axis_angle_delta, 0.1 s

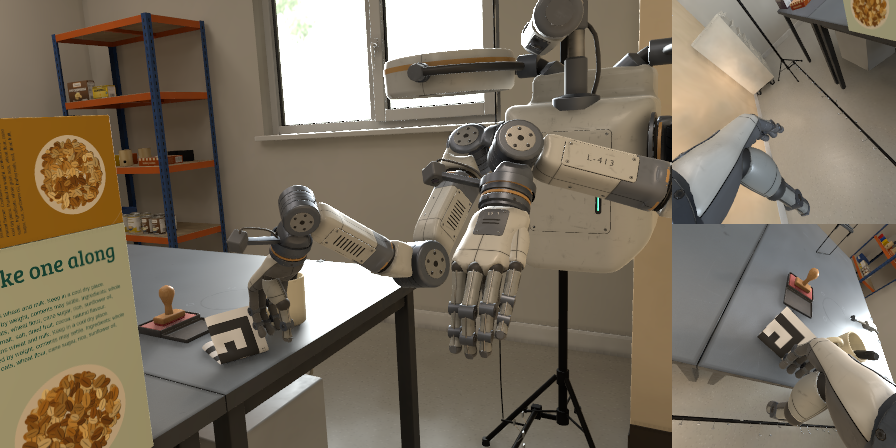R 451 -392 802, 1 12 -99, -30 -95 -12, 50, tips 15 14 125, 21 79 125, 4 79 125, -12 79 122, -28 82 109. L 531 -16 891, 0 0 -100, -100 0 0, 96, tips 15 12 123, 21 -106 124, 4 -106 125, -13 -107 122, -28 -104 102. Camera 1153 202 1136, -82 -54 -17, -54 84 -7

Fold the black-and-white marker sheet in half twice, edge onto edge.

right position: 0.4 -1.3 -0.1; rotation: 0.00 0.00 -1.00 2.5; gripper: 3.9; thumb: 0.0 0.8 0.0; index: 0.0 -1.1 0.0; middle: 0.0 -1.1 0.0; ring: 0.0 -0.6 0.0; little: 0.0 -0.6 0.0
left position: 0.0 0.0 0.0
